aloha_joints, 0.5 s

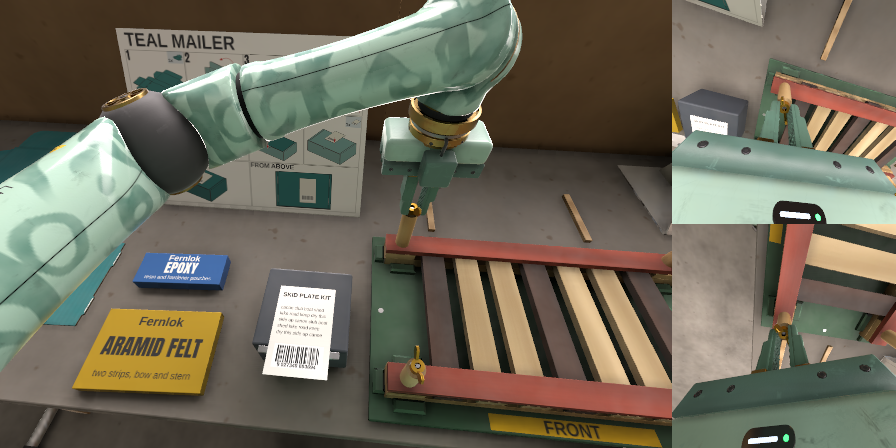R joints 78 117 -75 132 122 -95 111, 267 -485 937, 1 -1 -100, 92 39 1, 13. L joints 93 -4 -74 80 128 -134 -47, 467 -76 968, 0 2 -100, 5 -100 -2, 13. Torso joints 265. Base. Head 5 52. Camera 171 7 1293, 61 5 -79, 9 -100 0
[1.616, -0.068, -1.284, 1.388, 2.240, -2.344, -0.813, 0.12, 1.364, 2.035, -1.303, 2.295, 2.131, -1.657, 1.945, 0.12, 0.265, 0.000, 0.000, 0.000, 0.087, 0.908]

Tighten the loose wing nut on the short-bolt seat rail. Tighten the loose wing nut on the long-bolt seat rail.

[1.710, -0.051, -1.394, 1.383, 2.246, -2.178, -0.354, 0.42, 1.445, 2.034, -1.348, 2.303, 2.152, -1.708, 1.415, 0.42, 0.263, 0.000, 0.000, 0.000, 0.087, 0.908]
